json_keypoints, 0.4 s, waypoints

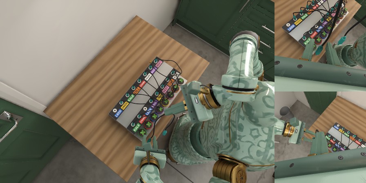R 450 160 482, 57 40 -71, 58 -82 0, 0. L 460 242 285, 18 -69 -70, -97 -26 0, 30. Base. Camera 522 321 1030, 8 -32 -95, -92 -38 5
{"right": {"points": [380.8, 112.3, 567.4, 443.8, 168.6, 481.6, 455.4, 152.3, 481.7]}, "left": {"points": [438.4, 324.7, 369.2, 436.3, 235.9, 284.7, 484.5, 248.9, 284.6]}, "base": [0.0, 0.0, 0.000]}

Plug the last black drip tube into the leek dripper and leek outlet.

{"right": {"points": [381.5, 110.7, 567.4, 443.5, 168.6, 481.9, 455.6, 152.1, 482.0]}, "left": {"points": [438.5, 325.0, 368.7, 436.4, 235.9, 284.5, 484.6, 248.5, 284.7]}, "base": [0.1, -0.4, 0.001]}
